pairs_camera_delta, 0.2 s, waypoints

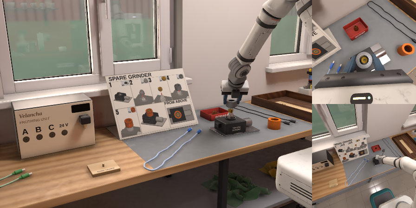R 345 -12 1428, 5 61 79, 100 0 -6, 48. Base. Camera 525, -2 -96 -27

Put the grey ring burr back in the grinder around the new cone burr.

position x=+0 y=+3 z=+2 grip=-11 | base forward=+0 left=+0 turn_left=+0.0
